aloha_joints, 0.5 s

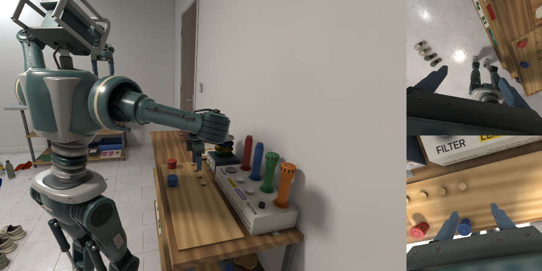R joints 38 83 -55 126 72 -79 90, 334 -364 146, 5 -5 -100, -73 -68 0, 69. L joints -24 134 58 105 135 -99 50, 353 221 504, 0 0 -100, 0 -100 0, 110. Torso joints 492. Base. Camera -439 -755 583, 86 40 -32, 44 -90 5
[-0.424, 2.347, 1.011, 1.835, 2.363, -1.725, 0.877, 1.00, 0.671, 1.454, -0.967, 2.191, 1.250, -1.387, 1.567, 0.63, 0.492, 0.000, 0.000, 0.000]

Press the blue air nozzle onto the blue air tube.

[-0.423, 2.348, 1.012, 1.834, 2.364, -1.726, 0.877, 1.00, 0.672, 1.141, -1.150, 2.270, 0.973, -1.497, 1.907, 0.63, 0.491, 0.000, 0.000, 0.000]
